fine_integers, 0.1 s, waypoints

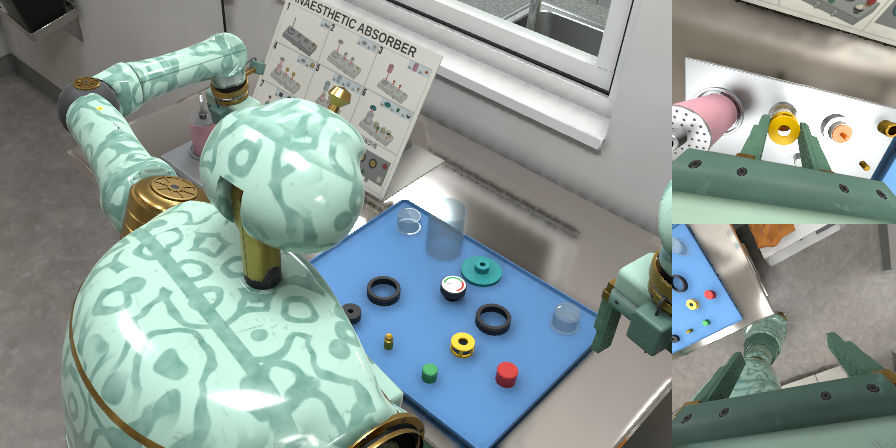R 331 -279 361, 0 0 -100, -5 -100 0, 110. L 382 637 93, 11 1 -99, 16 -99 0, 37. Base. Camera -208 -497 993, 44 61 -66, 81 -58 0
33086,-27922,36132,31383,-739,-2,11000,38186,63673,9347,-31229,-2444,-1662,3725,0,0,0

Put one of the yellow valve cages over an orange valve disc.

33144,-27906,36149,31444,-502,-22,11000,38162,63658,8964,-31228,-2394,-1516,2511,-16,25,-1
